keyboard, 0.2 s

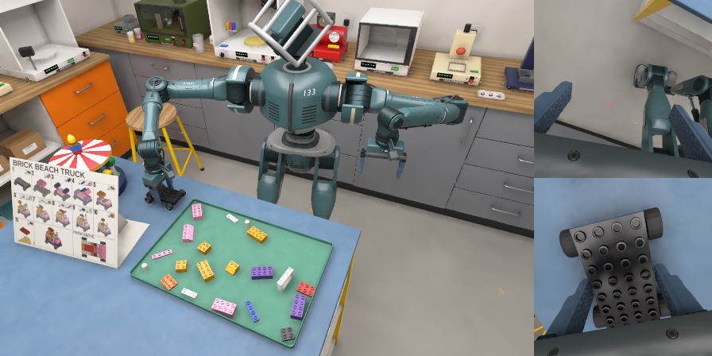R -436 877 941, 0 100 0, -41 0 -91, 69. L 345 759 882, 1 100 -1, -97 1 25, 110. Base. Camera 906, -3 66 75, 100 5 0

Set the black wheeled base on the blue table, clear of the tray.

R> z9
